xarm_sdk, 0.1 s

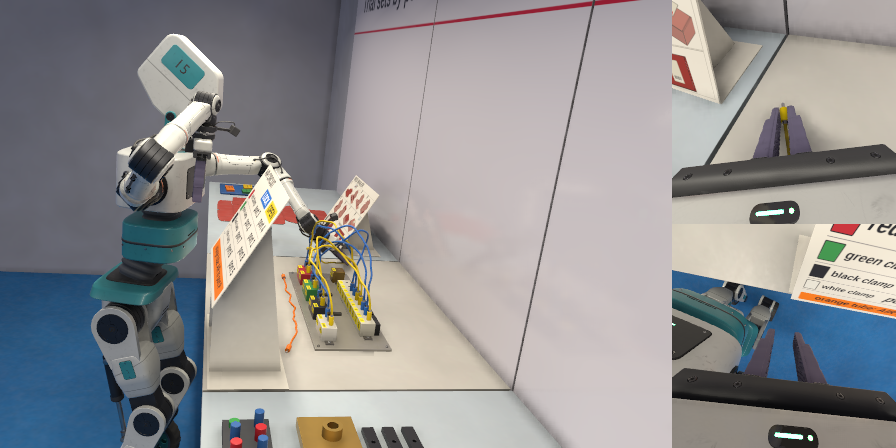R 212 -222 357, -5 -1 -100, 29 -96 0, 32. L 644 386 24, 57 51 -65, 67 -74 0, 13. Base. Camera 659 -1840 752, -3 97 -25, 99 6 11
right.set_servo_cartesian([211.6, -222.4, 357.2, -179.8, 2.7, 17.1])
right.set_gripper_position(210)
left.set_servo_cartesian([643.6, 386.4, 24.4, -180.0, -49.8, 42.0])
left.set_gripper_position(84)
base.move(0.0, 0.0, 0.0)

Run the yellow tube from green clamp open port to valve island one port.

right.set_servo_cartesian([211.2, -222.5, 357.4, -179.8, 2.7, 17.1])
left.set_servo_cartesian([643.2, 386.4, 66.0, -180.1, -46.3, 45.1])
left.set_gripper_position(3)
